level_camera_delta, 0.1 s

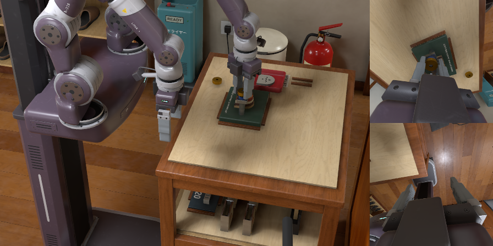R -45 968 1284, -1 100 0, -25 0 -97, 94. L 167 1047 1554, 0 100 0, -67 0 74, 31. Base. Camera 1162, -1 60 80, 100 1 0

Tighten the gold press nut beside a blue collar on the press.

R500500500 L500501501500562500490 B500500500
